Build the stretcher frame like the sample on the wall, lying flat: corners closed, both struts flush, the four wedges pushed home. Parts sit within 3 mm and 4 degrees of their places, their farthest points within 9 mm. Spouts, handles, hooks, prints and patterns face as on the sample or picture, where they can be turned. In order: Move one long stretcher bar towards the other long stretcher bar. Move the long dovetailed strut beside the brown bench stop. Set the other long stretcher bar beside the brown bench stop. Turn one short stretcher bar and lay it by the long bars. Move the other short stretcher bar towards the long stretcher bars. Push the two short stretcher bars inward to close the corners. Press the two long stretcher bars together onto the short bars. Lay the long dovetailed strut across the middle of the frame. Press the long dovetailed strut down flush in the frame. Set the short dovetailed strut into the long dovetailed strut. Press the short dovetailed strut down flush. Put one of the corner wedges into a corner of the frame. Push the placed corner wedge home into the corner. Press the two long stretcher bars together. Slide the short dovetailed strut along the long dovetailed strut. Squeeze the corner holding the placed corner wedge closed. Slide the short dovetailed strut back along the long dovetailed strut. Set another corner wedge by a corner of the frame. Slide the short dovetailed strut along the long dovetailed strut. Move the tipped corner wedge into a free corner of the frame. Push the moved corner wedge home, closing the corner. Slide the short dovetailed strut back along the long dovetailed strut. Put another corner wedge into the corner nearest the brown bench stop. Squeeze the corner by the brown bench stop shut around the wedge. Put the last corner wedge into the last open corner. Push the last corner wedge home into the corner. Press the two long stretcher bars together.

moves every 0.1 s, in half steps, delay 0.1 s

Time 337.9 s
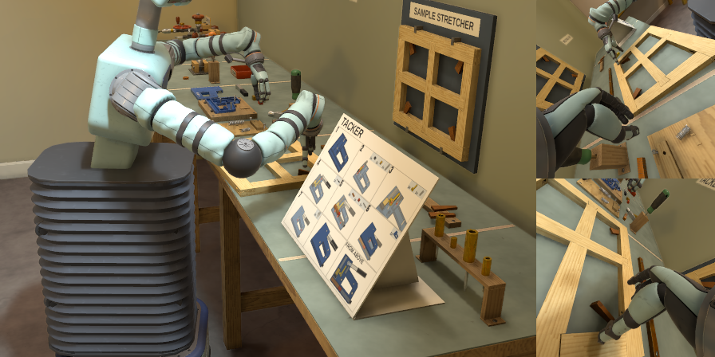C522 R527663685500600500520500598061t513490603i513589604m505536563e483632603 L492645781500600500447501585013t513474605i518448605m504448605e416616828

R499504492500490500500t500505501i500495501
R499504492500490498500t500508502i500492502m500500498
R499504494500488498500t500502499i500497497m500501500
R501504494500488500500t500505494i500491488m500500501
R501504492500488500500t500508487i500493487m500500501
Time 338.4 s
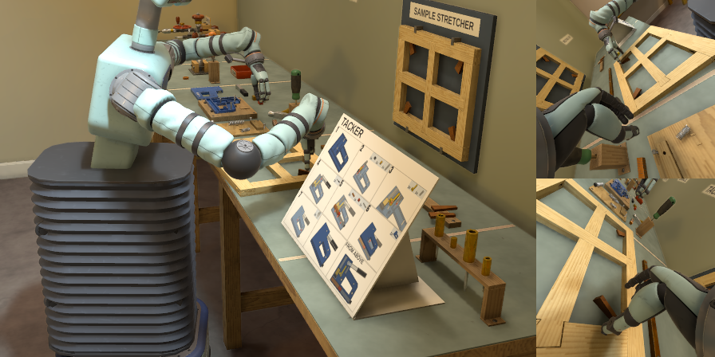C522 R527664683500600500510500600045t513500605i513578606m505537562e483633603 L492645781500600500447501585013t513474605i518448605m504448605e416616828

R499504492500488500500t500509487i500492490
R499504492500488500500t500509490i500497495
R499504492500488500500t501510495i501494498
R499504494500490500500t500503498i500496499
R499502494500492500500t500504500i500495500
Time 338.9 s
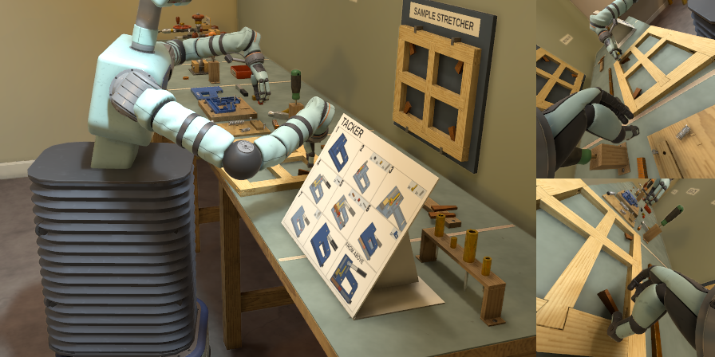C522 R528666681500600500498500600027t513513591i513567591m505537563e483634604 L492645781500600500447501585013t513474605i518448605m504448605e416616828

R499500496i500496500
hold
Rt500502500i500499500
Rt500499500i500498500m500500499
Ri500500501m500500499
R498504498t501501500i500501500m500499500
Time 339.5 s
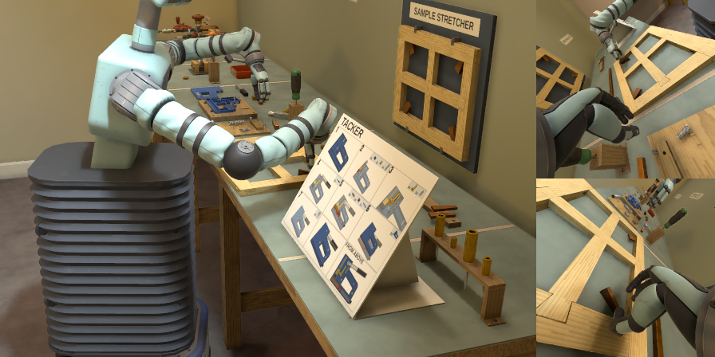C522 R528667681500600500495500600019t513517591i514561591m505537563e483634604 L492645781500600500447501585013t513474605i518448605m504448605e416616828

R498518498i500501500m500500501
R498530500t500501500
R498530500
R498526498
R498530498t500500501
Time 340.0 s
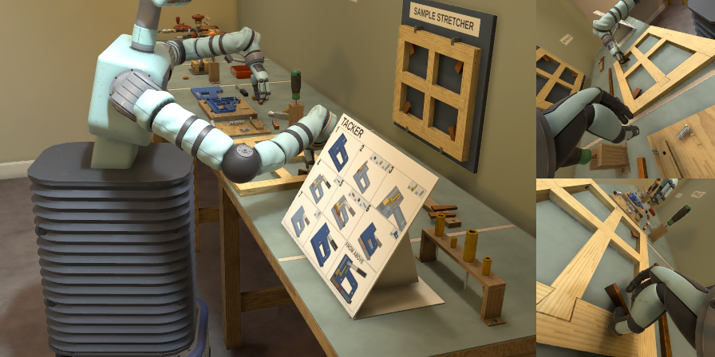C522 R528672681500600500495500600019t514517589i514561592m505537563e482636605 L492645781500600500447501585013t513474605i518448605m504448605e416616828

R500534498t501503502i501495500
hold
Rt502502503i501495500
R500532502i500495500
Rt501502504i500495500
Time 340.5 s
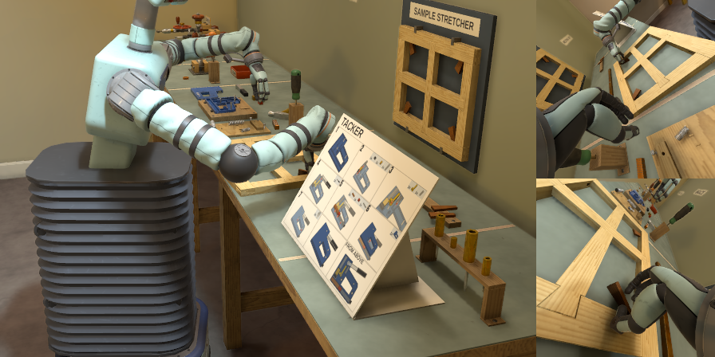C522 R528672680501600499495501600014t513521587i515557592m505537563e482637606 L491645780501600500447501585013t513474605i518448605m504448605e416616828

Ri500495500
Rt502501505i501495500
Ri501495500
Rt502500506i501495500
Rt501500506i500495500
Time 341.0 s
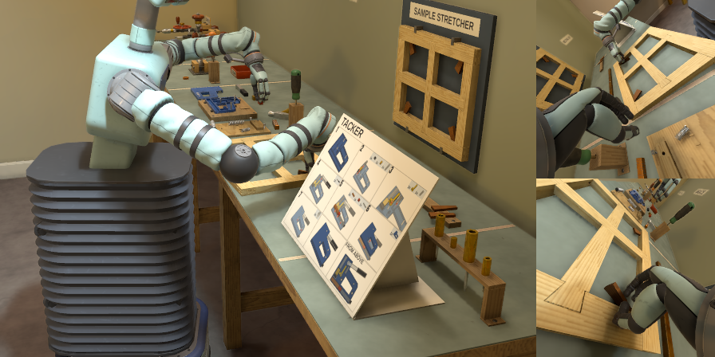C522 R528673680501600499495501600005t513526585i515550592m505537563e482637606 L491645780500600500447501585013t513474605i518448605m504448605e416616828

Rt501500506i500495500
Rt501500506i500496499
hold
Rt501500507
Ri500499500
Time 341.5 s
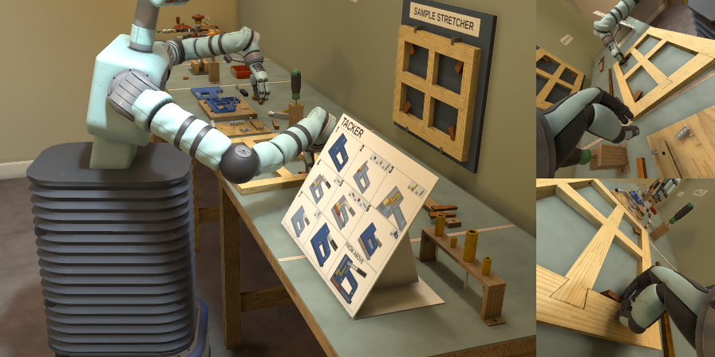C522 R528673680501600500495500600000t513530584i516543591m505537563e482637606 L491645781500600500447501585013t513474605i518448605m504448605e416616828

hold
hold
hold
Rt502499507
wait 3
Rt501495506m500500499
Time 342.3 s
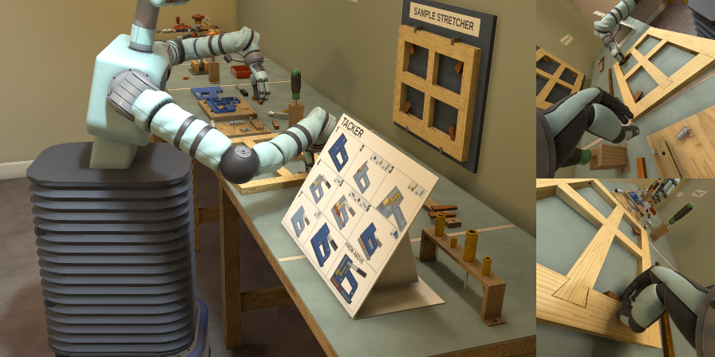C522 R528673681501600500495500600000t513532584i516543592m505537563e482637606 L491645781501600500447501585013t513474605i518448605m504448605e416616828

Rt502497506i501496498m500500498
Rt502498505m500500497
Rt502498506i501496498m500500497
Rm500500497
Rm500500497
hold
Rm500500497
hold
Rm500500498
Rm500501498
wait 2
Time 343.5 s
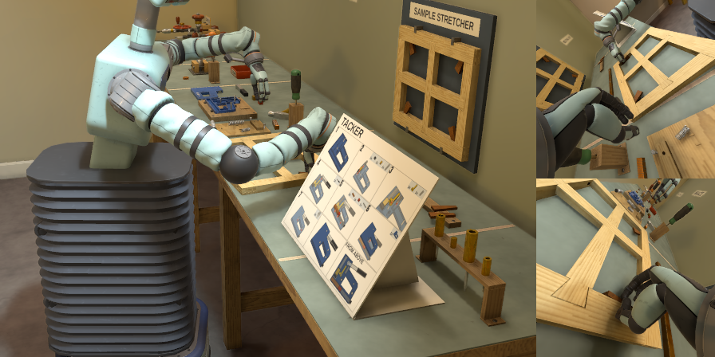C522 R528673681501600500495500600000t513532583i517542592m505538554e482637606 L492645781501600500447501585013t513474605i518448605m504448605e416616828

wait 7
R498518500
R498510500
R498502498t502499506
R498494498i500496498
R498478498t501500503
R496460497t501501501i501496497
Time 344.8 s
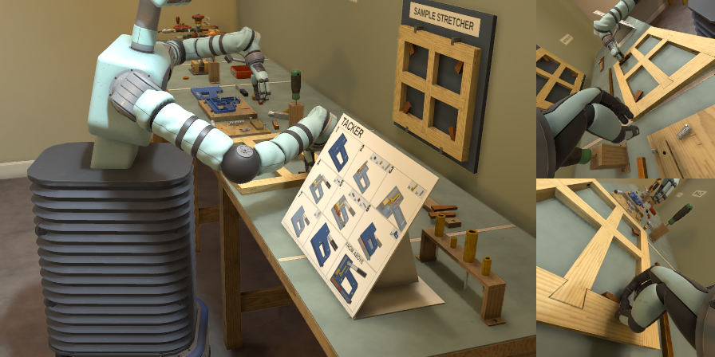C522 R528672681500600500495500600000t514531587i517541591m505538554e483637605 L492645781500600500447501585013t513474605i518448605m504448605e416616829

R496454497t500501501i500500499
R496460497m500499502
R498476498
Rm500499502
R498498500m500500502
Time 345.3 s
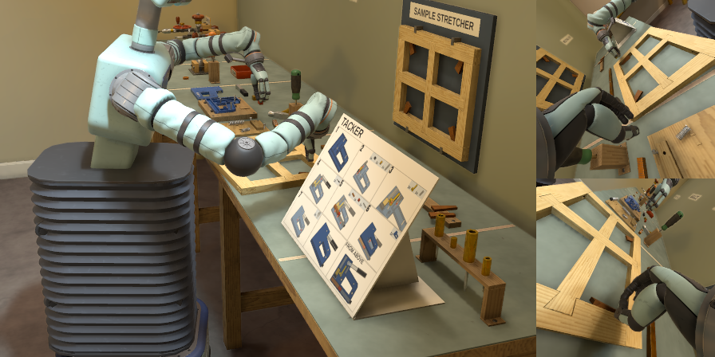C522 R528663681500600500495500600000t514531589i516541591m505537555e484631604 L492645781500600500447501585013t513474605i518448605m504448605e416616829

hold
Rt501502500i500498499
Rt501499504i499502504m500500503
Rt500488511i498517513m499502520
Rt495471515i499533515m498518540
Rt498466510i501540508m497546543
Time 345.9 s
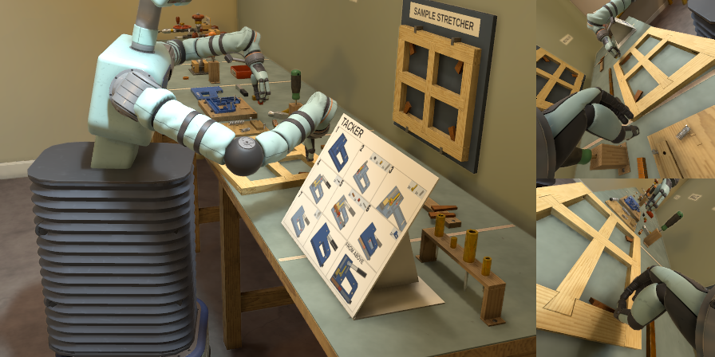C522 R528663681500600500495500600000t515529594i515546597m505536562e484631604 L492645781500600500447501585013t513474605i518448605m504448605e416616829

Rt499472503i503530500m498545528
R498498498t501483499i503516498m500532509
Rt500491499m501515500
Ri501502499m501510499
Rm500506500
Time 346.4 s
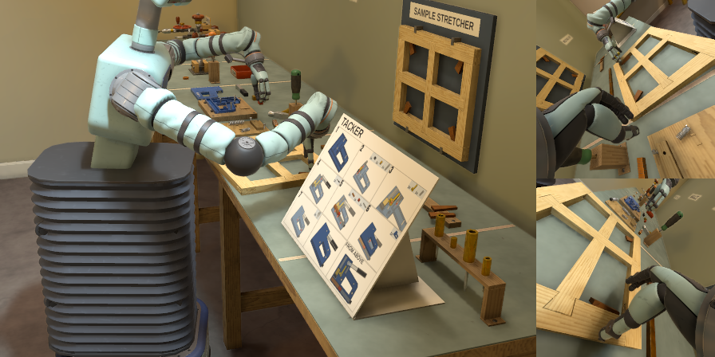C522 R528663681500600500495500600080t513492604i517588605m503582606e484631604 L492645781500600500447501585013t513474605i518448605m504448605e416616829

Rt500499500
Rm500501500
Rt500503501i501500500m500498500
R498498498500498500500t500502501m500499500
R496500499498494500500t500507502i500497501m500497500
R496500501498492500500t500503501i500500499m500496500
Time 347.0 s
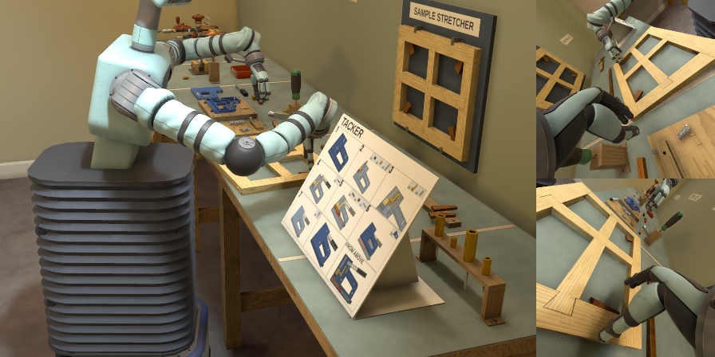C522 R528663681500600500494500600081t513491604i518584606m503588605e484631604 L492645781500600500447501585013t513474605i518448605m504448605e416616829

R496500499498492500500t500505500i500499499m500495500
R496500499498494500500i500500499m500495500
R496500499498494500500t500504500i500500499m500495500
R496500499498492498500t500504500i500496499m500495500
R496498499498492498500t500504500i500497498m500494500
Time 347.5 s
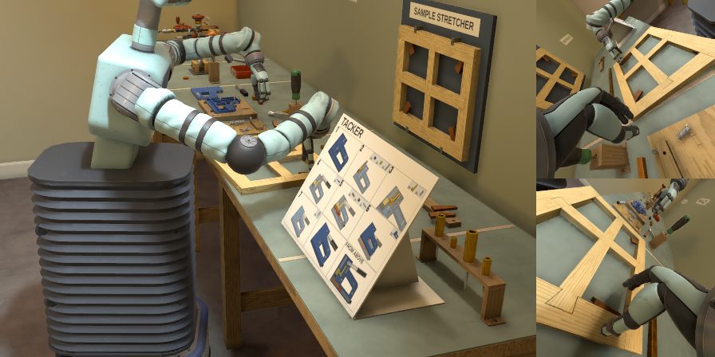C522 R527664681500600498487502599070t513498605i518579607m503582605e485631606 L492645781500600500447501585013t513474605i518448605m504448605e416616829

R496498499498494500500t500504500i500509498m500495500
R496500499498494500500t500505500m500494500
R496500501498492500500t500509500m500495500
R496500501498492500500t500505500m500494500
R496500499496492499500t500508500m500495500
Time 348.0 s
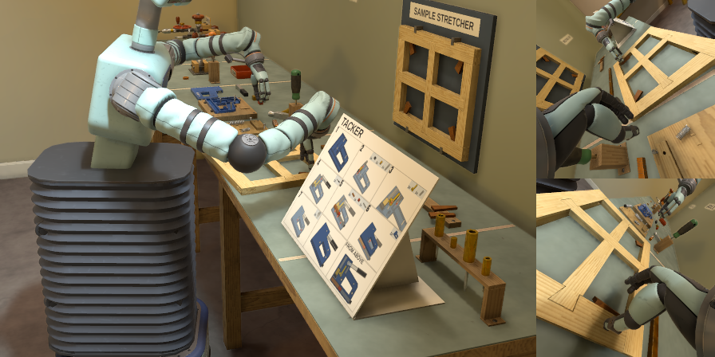C522 R527664681501600496481504598064t513504605i518586605m504574605e486630607 L492645781500600500447501585013t513474605i518448605m504448605e416616829

R496498499498492500500t500504500m500494500
R496498499498494500500t500509500m500495500
R496500499498494498500t500509500m500494500
R496500499498492498500t500509500m500490500
R496500499498492500500t500503500m500494500
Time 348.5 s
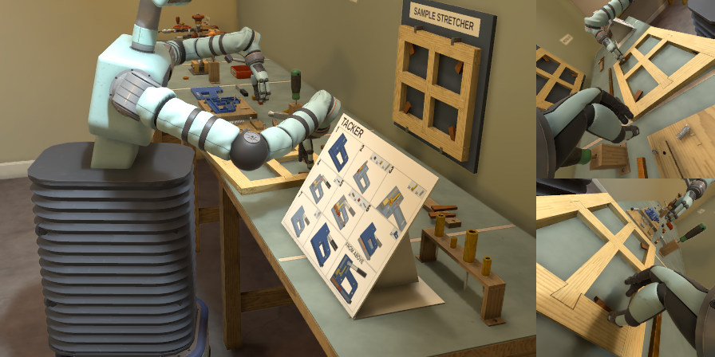C522 R526665682502600494474507596047t513516605i518586605m504565605e487630609 L492645781500600500447501585013t513474605i518448605m504448605e416616828

R498498500498492500500t500503500m500495500
R496498499498494500500t500505500m500495500
R496500499498494500500t500510500m500495500
R496500499498492498500t500504500m500495500
R496500499498492498500t500504500m500495500
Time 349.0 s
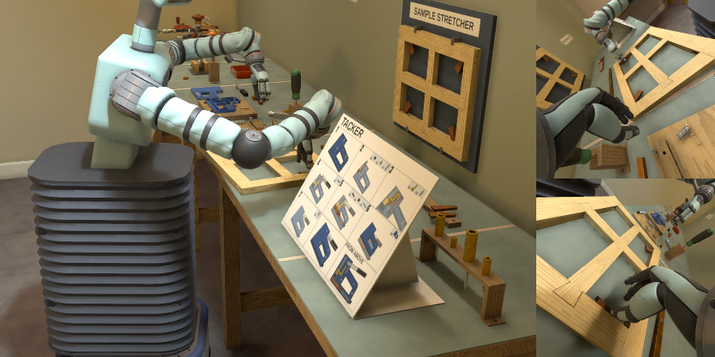C522 R526665682503600492468508594036t513522605i518586605m504556605e488629610 L492645781500600500447501585013t513474605i518448605m504448605e416616828

R496498499498494500500t500505500m500495500
R496498499498496500500m500495500
Rt499505500m500494500
Rt499505500m500494500
Rt500506500m500494500
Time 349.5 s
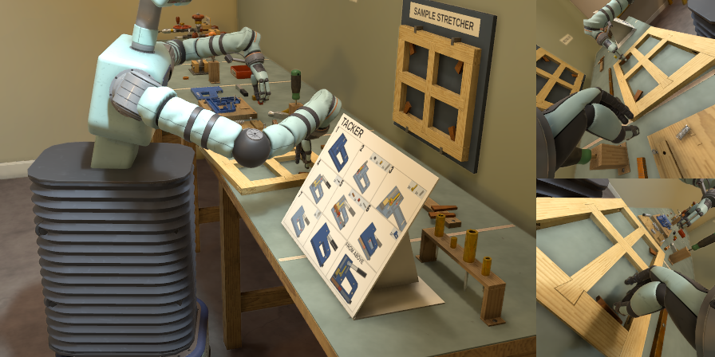C522 R525666683504599490462511592023t513531605i518586605m504548606e488629612 L492645781500600500447501585013t513474605i518448605m504448605e416616828

Rt500504498i500499500m500498499
Rt500503499i500501499m500498499
Ri500498500
Ri500500499m500498500
Ri500500499
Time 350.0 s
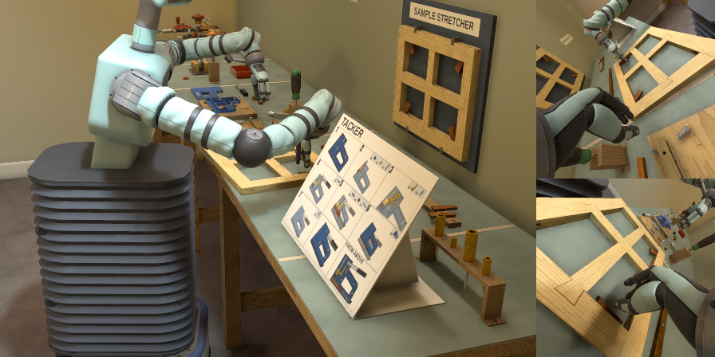C522 R525666683504599490462511592015t513536604i517583606m504543605e488629612 L492645781500600500447501585013t513474605i518448605m504448605e416616828

Ri500502499
Ri500503498
Ri500506499
Rt501507497i500503499m500497498
Rt501513495i500498501m500495498
Rt502516493i500493501m500494497
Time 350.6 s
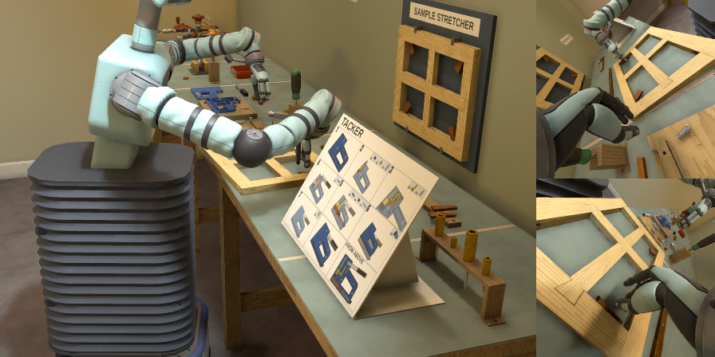C522 R525666683504599490462511592013t513537604i517582606m504542605e488629612 L492645781500600500447501585013t513474605i518448605m504448605e416616828

Rt500506498i500498501m500497499
R498506498t498490503i500507498m500503501
R498518498t498488505i500503498m500504502
R498520498
R498514498i500497499
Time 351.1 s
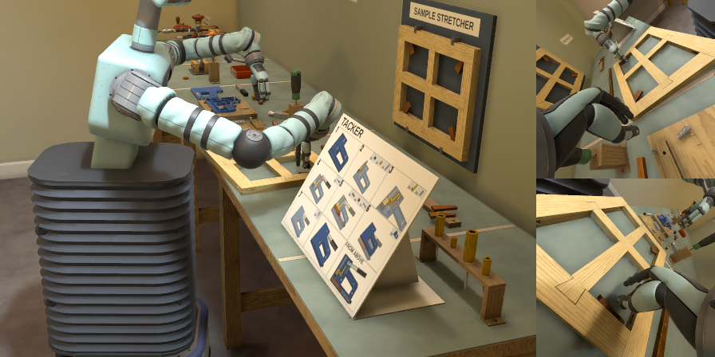C522 R525668682504599490462511592007t514541603i517582606m503540604e488630612 L492645781500600500447501585013t513474605i518448605m504448605e416616828

R498510500i500496500
R498508500i500495500
R495506505i500495500
R490502513i500495500
R487500520t499499500i501495500
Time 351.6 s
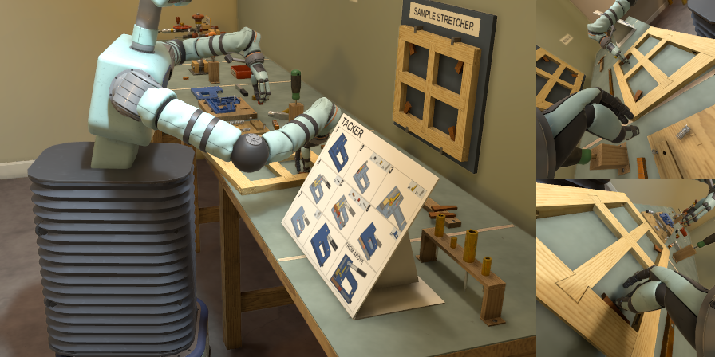C522 R525672683504599490462510592008t514538604i517575605m503541605e487632613 L492645781500600500447501585013t513474605i518448605m504448605e416616829

R486498524i501495500
R486498524i500495500
R486498524i500495500
R486496524i500495500
R486496524i500495500
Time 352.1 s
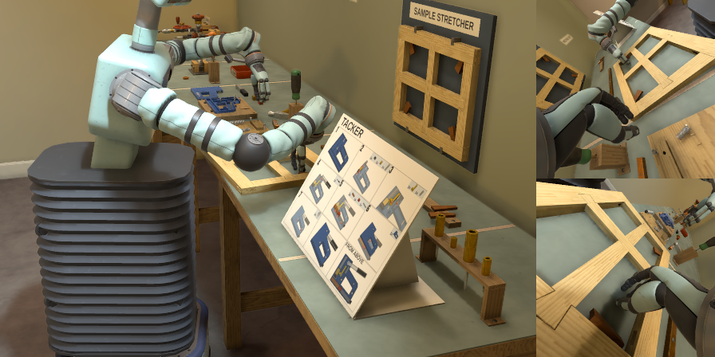C522 R522672690504599490462511592003t514538604i518566605m503541605e488633616 L492645781500600500447501585013t513474605i518448605m504448605e416616828

R487496522i500495500
R487496520i500495500
R492488513i500495500
R498474502502500500500t499495500i500490500m500507500
R499466494508500503500t499486501i500495500m500513501
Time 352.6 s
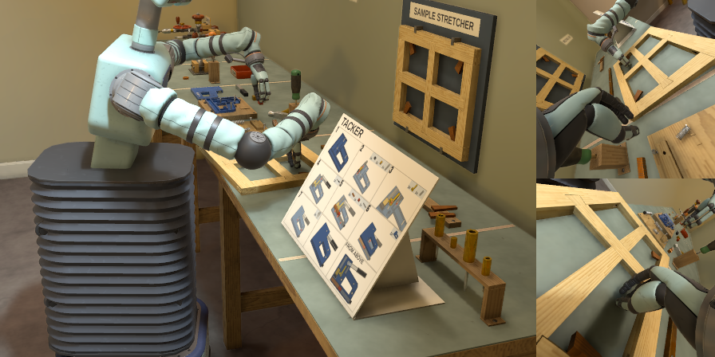C522 R519671696504599490462511592000t514538604i518559605m503541605e489633620 L492645781500600500447501585013t513474605i518448605m504448605e416616828

R501462490511500506500t499486501i500499500m500510500
R501472492510500503500m500509500
Rt500495500
Rm500503500
R498498498
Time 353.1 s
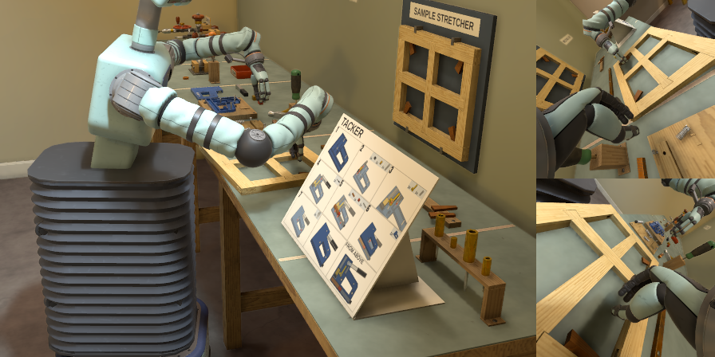C522 R520665695502600497462504592019t512524605i518555605m503555605e489631617 L492645781500600500447501585013t513474605i518448605m504448605e416616828

hold
hold
R499488496504500503500t500496500i500504500m500504500
R499480494508500503500t500494500i500506500m500506500
R501484494i500505500m500505500
hold
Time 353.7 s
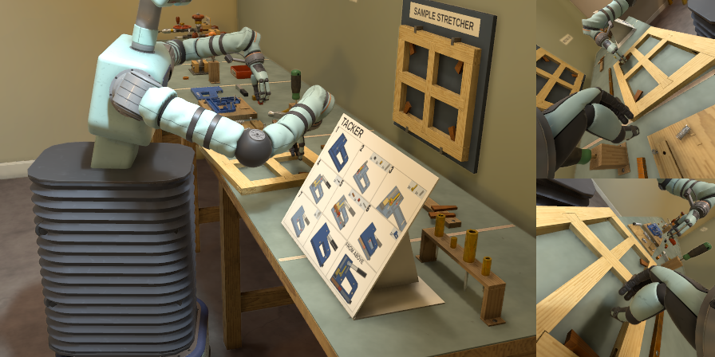C522 R520663695500600499462501593026t512520605i518559605m503559605e489631616 L492645781500600500447501585013t513474605i518448605m504448605e416616828

hold
hold
R488494510t500499500i500501500m500501500
R480492525t500498500i500502500m500502500
R472488542t500496500i500503500m500503500
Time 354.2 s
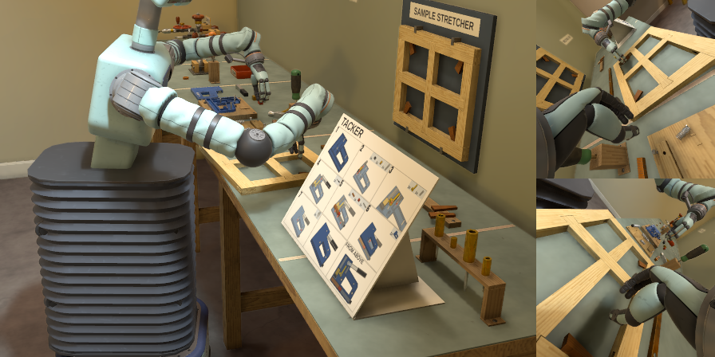C522 R519662696500600500462500593032t512517605i518562605m503562605e489631617 L492645781500600500447501585013t513474605i518448605m504448605e416616828

R464486553t500498500i500502500m500502500
R461486557t500496500i500504500m500504500
R464486553t500498500i500502500m500502500
R472488540t500496500i500504500m500504500
R480492525m500502500
